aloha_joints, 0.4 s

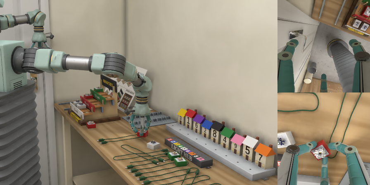R joints 65 95 -95 87 -104 72 127, 281 -646 38, 0 4 -100, 92 38 2, 40, tips 0 -30 146, 19 11 144, -26 18 146. L joints 111 7 -102 50 -108 118 -89, 614 69 340, 0 0 -100, 0 -100 0, 142, tips 0 82 147, 71 -41 147, -71 -41 147. Torso joints 443. Base. Camera -1396 -1044 666, 94 23 -24, 24 -97 1
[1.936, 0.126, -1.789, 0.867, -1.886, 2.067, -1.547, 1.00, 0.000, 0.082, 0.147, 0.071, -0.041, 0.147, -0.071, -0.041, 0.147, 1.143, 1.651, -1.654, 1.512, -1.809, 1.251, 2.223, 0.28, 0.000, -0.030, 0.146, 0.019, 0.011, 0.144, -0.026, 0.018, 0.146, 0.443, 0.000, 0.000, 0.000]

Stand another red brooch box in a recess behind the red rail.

[1.936, 0.125, -1.789, 0.865, -1.886, 2.067, -1.548, 1.00, 0.000, 0.082, 0.147, 0.071, -0.041, 0.147, -0.071, -0.041, 0.147, 1.184, 1.590, -1.523, 1.764, -2.017, 1.460, 2.326, 0.18, 0.000, -0.024, 0.145, 0.019, 0.011, 0.144, -0.020, 0.008, 0.143, 0.443, 0.000, 0.000, 0.000]
